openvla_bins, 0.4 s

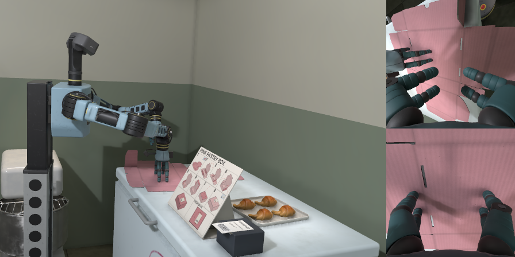R -157 233 2088, -6 98 17, -21 -18 96, 112, tips 19 -66 131, 19 66 131, -19 66 131, -19 -66 131. L -200 93 2272, 2 97 -25, -21 25 95, 37, tips 19 27 111, 19 -26 111, -19 -26 111, -19 26 111. Base. Camera 612, 6 -98 -17

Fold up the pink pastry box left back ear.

128 128 128 128 128 128 231 128 128 128 128 128 128 128 127 128 128 128 128 179 141 179 131 131 128 85 128 128 128 128 128 128 128 128 128 128 128 128 128 128 128
